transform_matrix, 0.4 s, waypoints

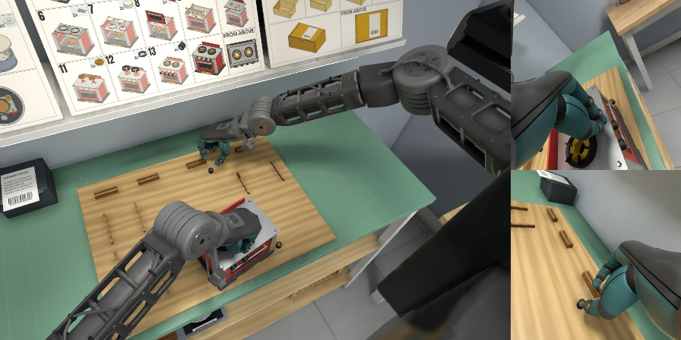R 650 -58 67, 0 17 -99, 82 57 9, 13, tips 15 27 124, 15 66 125, 7 44 74, -10 40 66. L 350 32 141, 1 -5 -100, -11 99 -5, 0, tips 15 -42 123, 23 -49 125, 6 -49 125, -10 -42 58. Base. Camera 113 222 798, 47 -39 -79, -55 -83 9
right matrix: -0.577 0.816 -0.003 0.650 0.805 0.570 0.165 -0.058 0.137 0.093 -0.986 0.067; gripper: 0.013; thumb: 0.015 0.027 0.124; index: 0.015 0.066 0.125; middle: 0.007 0.044 0.074; ring: -0.010 0.040 0.066
left matrix: -0.994 -0.108 0.012 0.350 -0.108 0.993 -0.051 0.032 -0.007 -0.052 -0.999 0.141; gripper: 0.000; thumb: 0.015 -0.042 0.123; index: 0.023 -0.049 0.125; middle: 0.006 -0.049 0.125; ring: -0.010 -0.042 0.058
base: 0.000 0.000 0.000

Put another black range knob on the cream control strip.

right matrix: -0.619 0.784 -0.034 0.648 0.766 0.613 0.194 -0.060 0.173 0.094 -0.980 0.056
left matrix: -0.994 -0.108 0.009 0.349 -0.108 0.993 -0.053 0.031 -0.003 -0.053 -0.999 0.127; thumb: 0.015 -0.047 0.121; index: 0.024 -0.048 0.124; middle: 0.006 -0.047 0.123
